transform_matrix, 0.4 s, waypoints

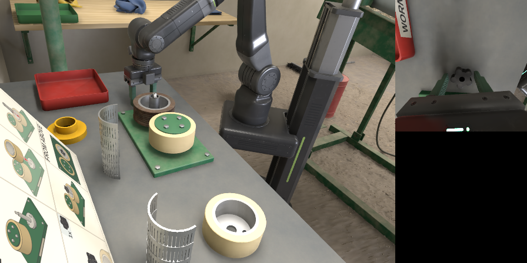R 446 211 14, 0 0 -100, -70 -72 0, 61. Camera 205 1061 494, 4 -83 -56, -99 -13 11
matrix: 0.715 -0.699 -0.002 0.446 -0.699 -0.715 -0.004 0.211 0.001 0.004 -1.000 0.014; gripper: 0.061

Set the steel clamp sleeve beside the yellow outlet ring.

matrix: 0.777 -0.628 0.039 0.445 -0.629 -0.777 0.012 0.215 0.023 -0.034 -0.999 0.060
